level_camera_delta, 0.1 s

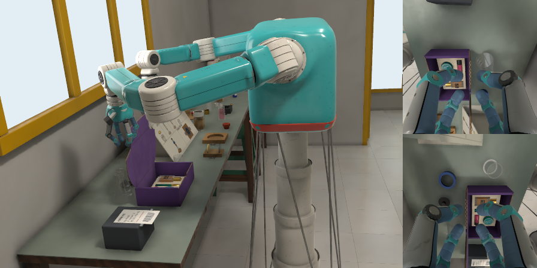R -217 449 1617, -1 99 -10, 57 -8 -82, 30, tips 0 -22 123, 22 0 123, 0 22 123, -22 0 123. L -277 436 1322, 1 99 12, -83 7 -56, 30, tips 0 22 123, 22 0 123, 0 -21 123, -22 0 123. Base. Camera 685, -3 31 95, 100 8 0

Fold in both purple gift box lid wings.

R495517498t500500500i500500500m500500500r500500501 L501518499500500500501t500500500i500500500m500500500r500500500 B500500500
